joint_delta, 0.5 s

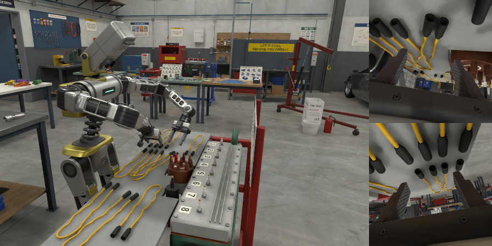R joints 82 10 -114 111 -129 28 30, 289 151 78, -1 70 -71, -100 -1 0, 69. L joints 74 57 -97 92 126 -64 89, 403 184 79, -22 -64 -74, 94 -33 1, 70. Torso joints 469. Base. Camera 829 -1159 610, -26 92 -28, 96 27 2

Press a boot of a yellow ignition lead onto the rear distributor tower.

R411487479409453421448458 L444460485471458565495480 B500500500
